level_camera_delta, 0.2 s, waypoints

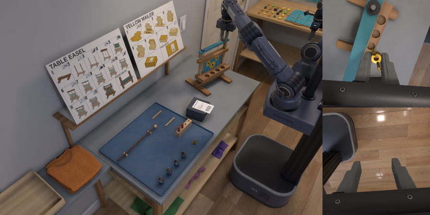R 1030 876 1637, 0 100 0, 61 0 79, 50. L 396 817 1499, 1 100 0, 82 -1 -57, 15. Base. Camera 1159, 0 69 73, 100 0 0

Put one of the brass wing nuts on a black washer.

R500500500500500500500 L524489547501495501485 B500500500
